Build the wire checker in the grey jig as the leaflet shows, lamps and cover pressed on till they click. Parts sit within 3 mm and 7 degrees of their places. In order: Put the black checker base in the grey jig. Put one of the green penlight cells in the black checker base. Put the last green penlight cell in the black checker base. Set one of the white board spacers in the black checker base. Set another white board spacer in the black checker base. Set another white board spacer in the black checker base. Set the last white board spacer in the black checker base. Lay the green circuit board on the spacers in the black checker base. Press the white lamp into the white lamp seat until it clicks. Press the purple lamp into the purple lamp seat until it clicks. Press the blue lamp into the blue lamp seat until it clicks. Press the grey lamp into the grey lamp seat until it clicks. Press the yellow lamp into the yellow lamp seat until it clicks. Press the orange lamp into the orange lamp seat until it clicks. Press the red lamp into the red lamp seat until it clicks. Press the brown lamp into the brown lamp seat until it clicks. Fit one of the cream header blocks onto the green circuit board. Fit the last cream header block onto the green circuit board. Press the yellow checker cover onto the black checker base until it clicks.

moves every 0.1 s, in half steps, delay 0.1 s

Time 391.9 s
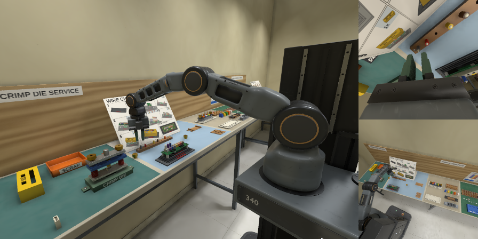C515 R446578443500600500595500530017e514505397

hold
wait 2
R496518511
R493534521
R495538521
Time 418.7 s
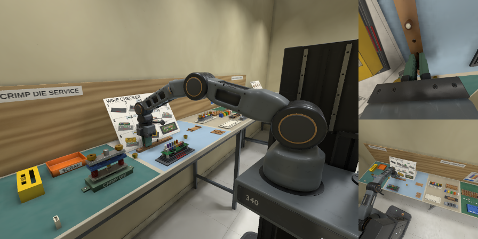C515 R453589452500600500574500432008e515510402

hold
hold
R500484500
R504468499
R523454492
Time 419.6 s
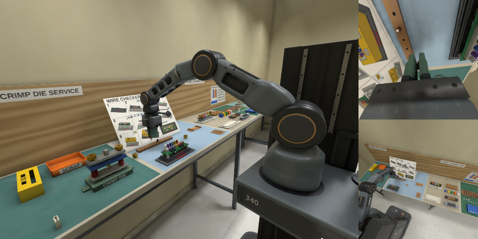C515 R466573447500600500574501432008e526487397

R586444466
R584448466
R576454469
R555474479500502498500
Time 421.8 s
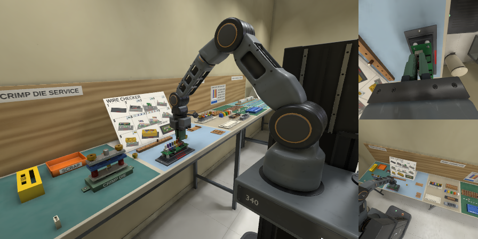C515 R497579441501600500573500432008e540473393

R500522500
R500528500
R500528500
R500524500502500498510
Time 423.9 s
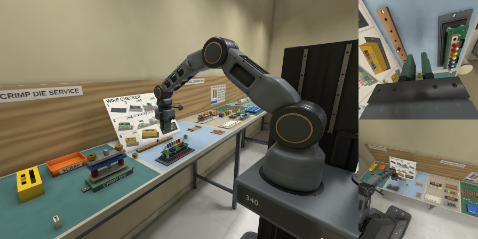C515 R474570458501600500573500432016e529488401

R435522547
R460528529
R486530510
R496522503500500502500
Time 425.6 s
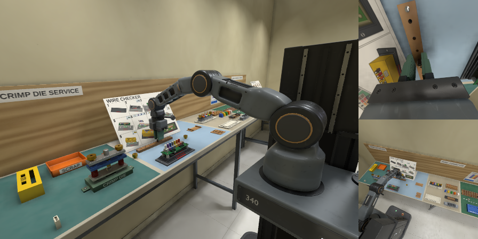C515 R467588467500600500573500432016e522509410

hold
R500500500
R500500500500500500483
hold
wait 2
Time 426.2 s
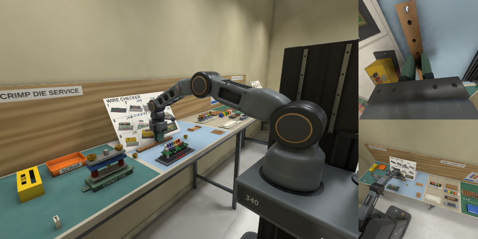C515 R467589467500600500573500432011e522509410

hold
hold
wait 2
R500486500
R504470497
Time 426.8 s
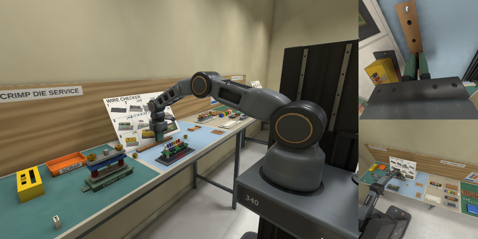C515 R467589467500600500573500432008e522508409

R516456483500498500500
R529450465500494500500
R542446449500490500500
R553448439498486498500
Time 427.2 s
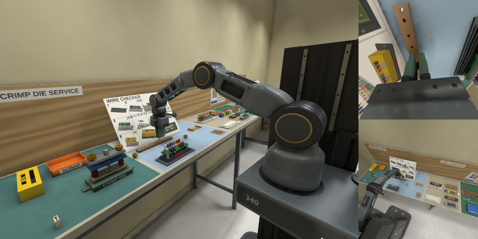C515 R471579462500600500575501434008e527493404

R558450434498486498500
R558454432500488500500
R556458434500488500500
R551464441498490498500
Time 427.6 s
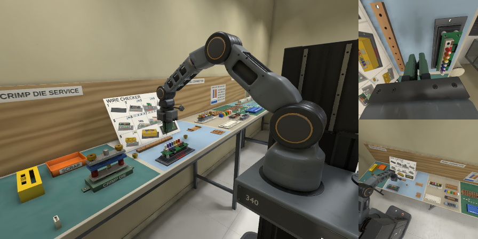C515 R482569449499600501581501441008e535478396

R536484458498494498500
R520504474500496498500
R507510491
R500508498
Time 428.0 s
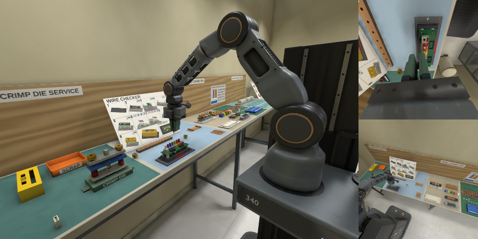C515 R491566440500600500584500446008e542470388

hold
R500502500
hold
hold
hold
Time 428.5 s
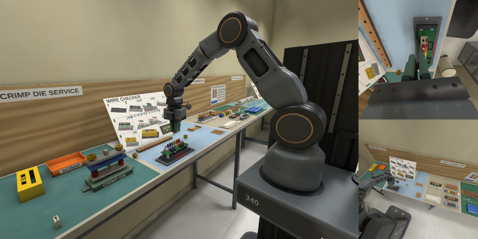C515 R491566440500600500584500446008e542470389

R520506509
R537512518
R538520520
R527528516
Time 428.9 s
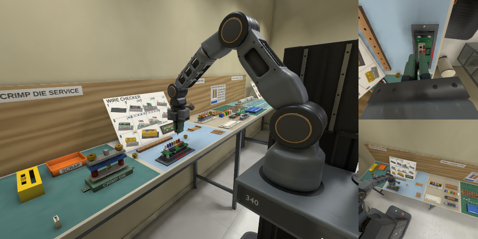C515 R497569443500600500584500446008e544470390

R515534508
R504534501
R500532500
R500530500
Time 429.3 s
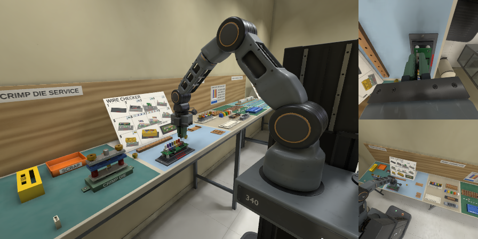C515 R499576444500600500584500446008e543472393

R500524500
R500520500
R500522500
R500528500
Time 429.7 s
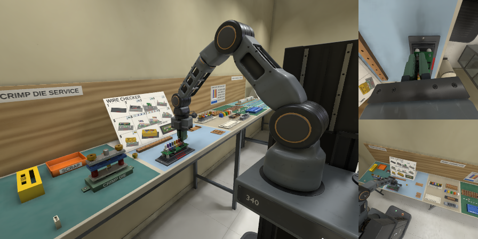C515 R499579444500600500584500446008e541474395

R500528500
R500524500502500500510
R500512500502500500508
R500500500
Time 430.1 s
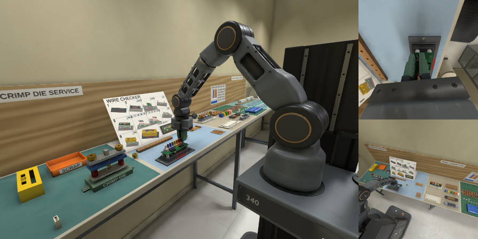C515 R499580444499600500584501446010e541474395

R500496500
hold
hold
hold
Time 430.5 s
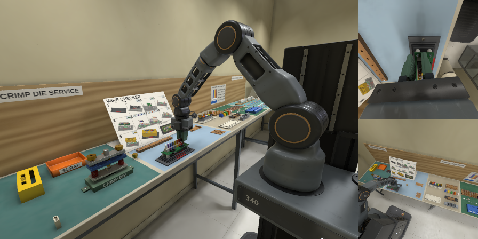C515 R499580444500600500584501446016e541474394

hold
hold
R500484500
R503468504500498500518
R513466520500492500500
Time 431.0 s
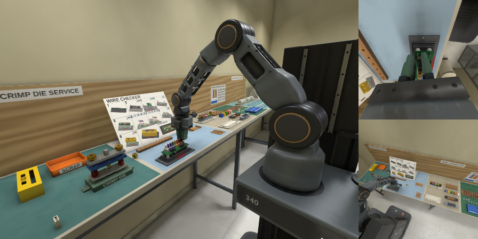C515 R499577444500600500584501446016e542473394

R527474540500486500500
R535484555500476500500
R541490562500470498500
R544492570500468498500
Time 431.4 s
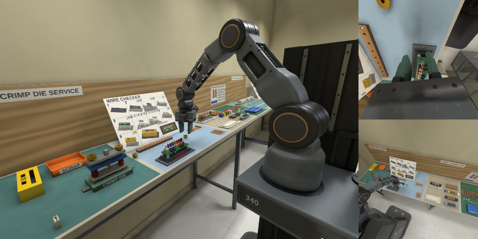C515 R506572455500600500592500461034e546473397

R549492577500466500500
R551494579500466500500
R551494579500468500500
R551494579502468500500
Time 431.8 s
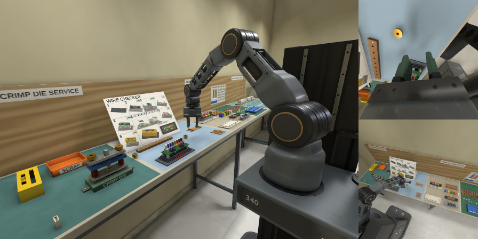C515 R517570472499600499599500486034e550478406

R549494577502468500500
R544494568500470498500
R535496553500476498500
R519498529502488500500
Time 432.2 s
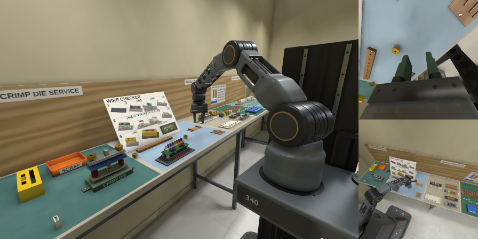C515 R526569486500600499600500506034e553483413

hold
hold
R500500500500500500500
hold
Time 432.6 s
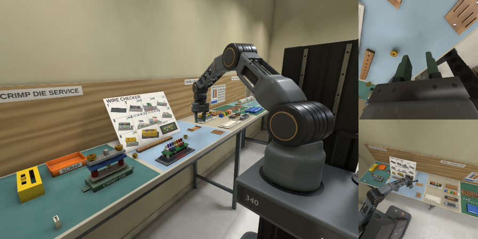C515 R527569489500600500600500510034e554485415

hold
B495500503
B486500507
B476500513
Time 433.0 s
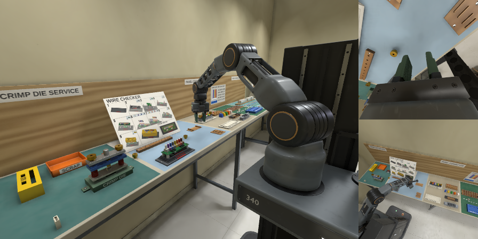C515 R528569490500600500599500511034e555485416

B467499517
B458499522
R500500500 B450499524
R500500500 B444499527
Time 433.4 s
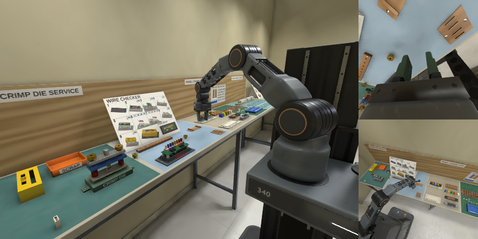C515 R534569498500600500599500517034e566485426

B440498531
B436498533
B434498532
B433498532
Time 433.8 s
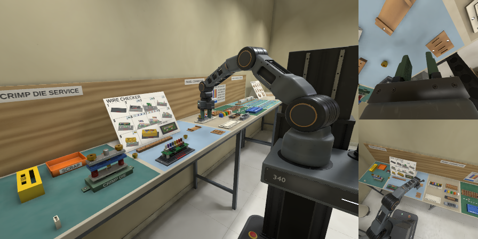C515 R542569511500600500596500526034e580485443

B434498533
B436498532
B440498530
B445498527
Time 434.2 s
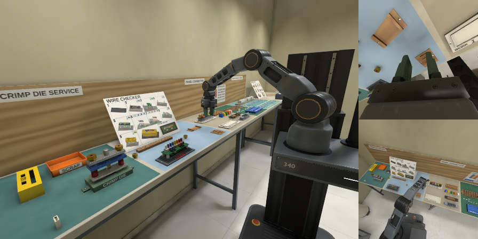C515 R548569525500600500593500536034e593485461

B452499523
B460499519
B468499515
B477499511
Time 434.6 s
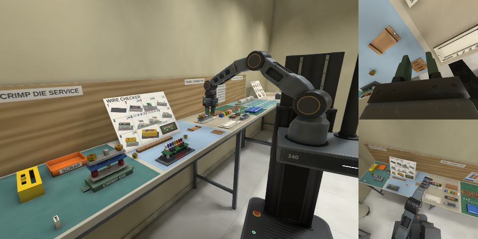C515 R552569535500600500591500542034e601485474

R500500500 B487500505
B494500501
B493500498
B484500496
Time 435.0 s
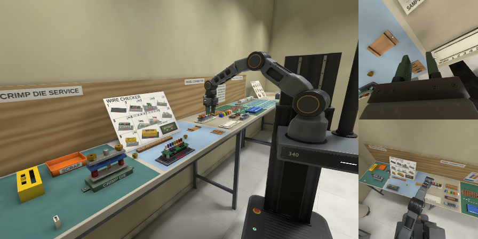C515 R553569538500600500590500543034e603485477

B474500492
B465500487
B456500483
B449501482
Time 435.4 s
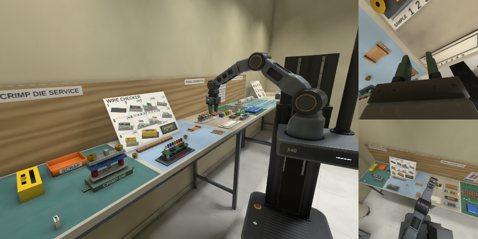C515 R564569554500600500592500540034e612485492

B443501480
R502498500 B439501480
B435501479
B433501478
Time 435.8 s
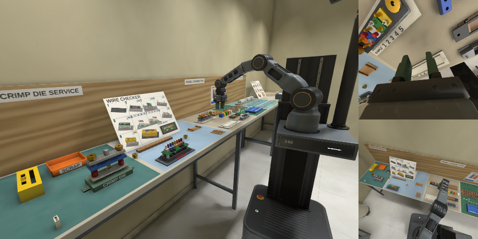C515 R585569582500600500594500534034e629485517

B433502478
R500500500 B434502478
B437501480
B441501483
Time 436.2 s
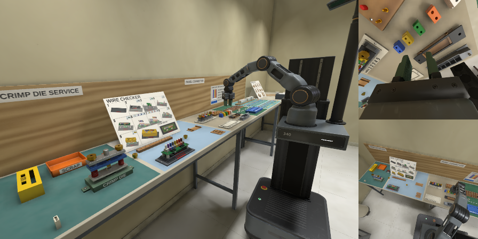C515 R610569611500600500596500528034e650485543

R498500498 B446501483
B453501484
B461501488
B469501491
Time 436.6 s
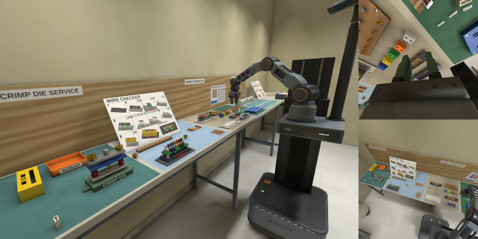C515 R630569631500600500597500523034e665485561

B478500494
B488500498
hold
hold
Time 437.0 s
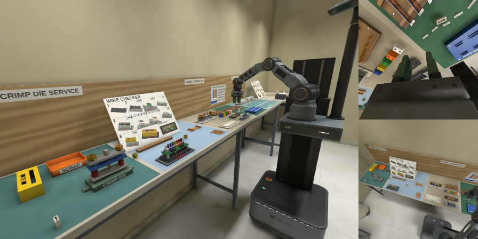C515 R635569636500600500598500522034e670485566

hold
hold
E499500
E486500
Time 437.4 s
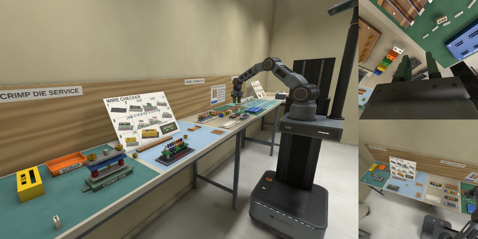C515 R635569636500600500598500522034e670485566

E460499
E426498
E395497
E372497
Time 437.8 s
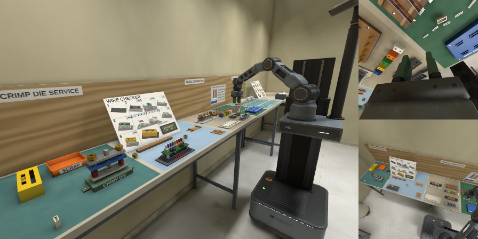C515 R635569636500600500598500522034e670485566

E361497
E363497
E378497
E405498
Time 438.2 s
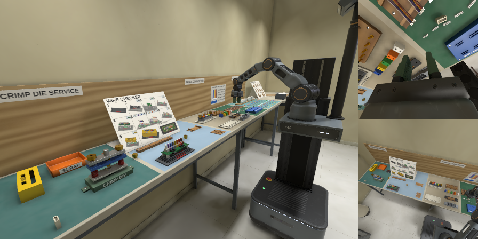C515 R635569636500600500598500522034e670485566

E440499
hold
hold
hold
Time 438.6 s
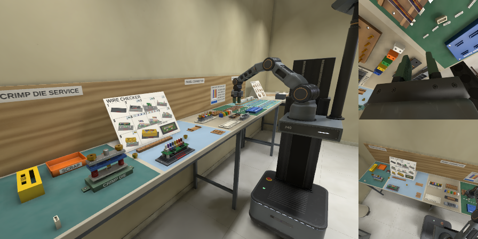C515 R635569636500600500598500522034e670485566

hold
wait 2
R516508517500492500500
R533516537500486500500
R545522549500482500500
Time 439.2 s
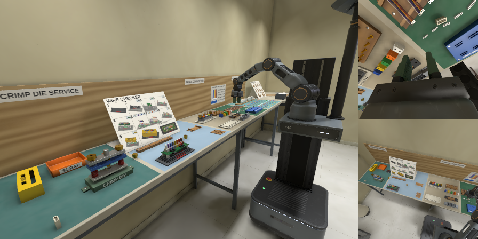C515 R637570639500600500597500526034e671488568

R548524556500478500500
R544524551500478500500
R537522541501482498500
R523522525
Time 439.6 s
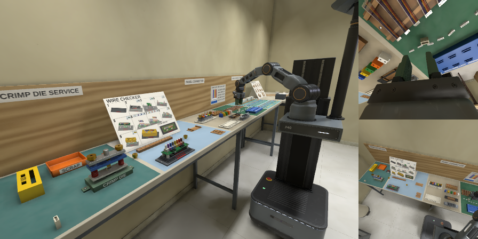C515 R647576650500600499591501541034e675496576

R510522512502498501500
R503514504
R500508500500500500500
hold
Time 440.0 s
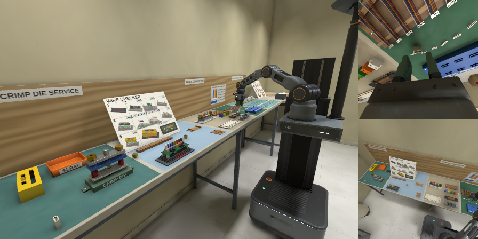C515 R649579652500600500590500543034e675499577

hold
R500500500
hold
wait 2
R501522494
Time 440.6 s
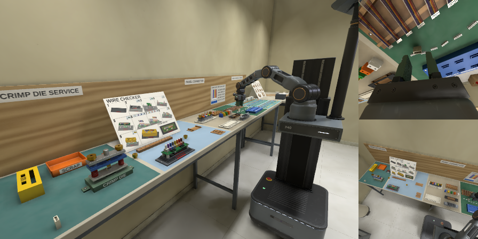C515 R649580652500600500590500543034e675499577

R502544487500502500500
R500546491
R499536497
R500520500
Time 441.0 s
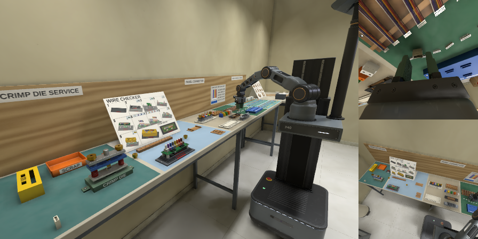C515 R649588651500600500591500542034e674501578

R500506500
hold
R500500500500500500494
hold
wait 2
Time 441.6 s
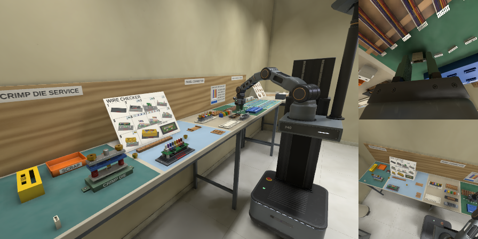C515 R649590651500600500591500542034e674502578

hold
R500500500500500500494
hold
R500500500500500500494
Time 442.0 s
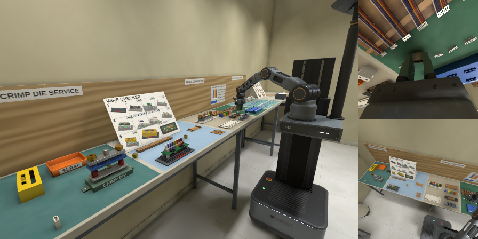C515 R649590651500600500591500542022e674502578

hold
hold
hold
R500498500500500500494
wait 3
R500494500
R502486496500498500500
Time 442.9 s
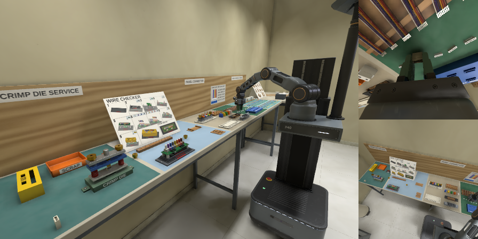C515 R649590651500600500591500542021e674502578

R508468479500490500500
R514450460500480500500
R520444443500474500500
R524450429498470499500
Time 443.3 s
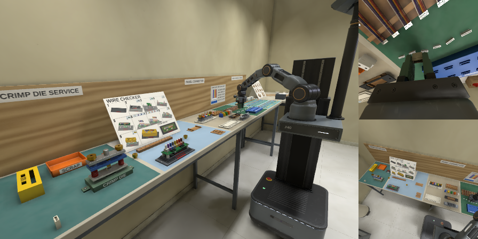C515 R652581645500600501586500551021e677489572

R530456419498468499500
R531460412498466499500
R532464411500466500500
R531468412500468500500
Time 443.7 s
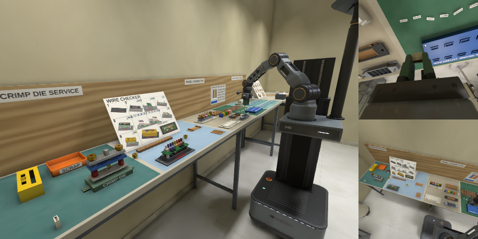C515 R658571627500600500570500571021e682472557

R528472422498474499500
R523478437498478499500
R513488466498486499500
R504496488
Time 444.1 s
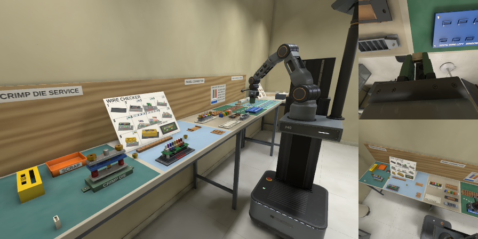C515 R664566612499600501556500583021e686465546

hold
hold
hold
B502500499
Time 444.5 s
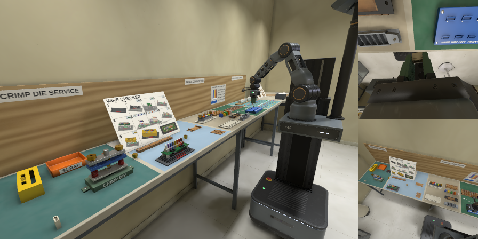C515 R664566611500600500555500583021e686465546

B507500499
B512500499
B517500499
B521500498
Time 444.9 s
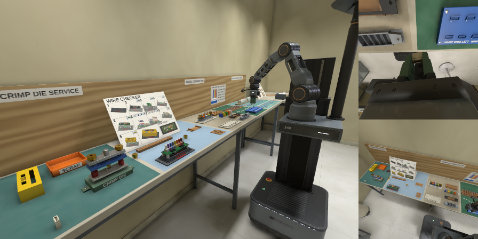C515 R661566608500600500556500583021e683465543

B526500498
B530500497
B535500497
B539500497
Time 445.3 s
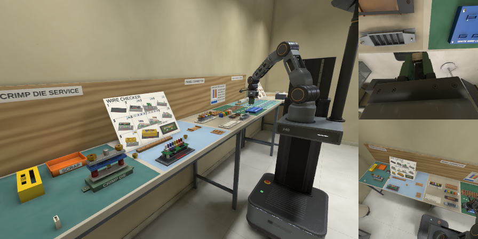C515 R652566599500600500556500583021e674465533

B543500497
B547500496
B551500495
B554500495
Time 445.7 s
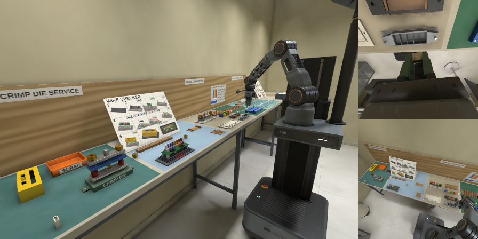C515 R639566584500600500557500582021e660465518

B557500495
B560500495
B563499494
B565499494
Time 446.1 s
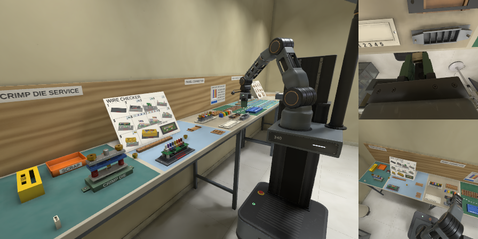C515 R622566566500600500558500581021e642465500

B567500495
B569500496
B571500494
B572499494
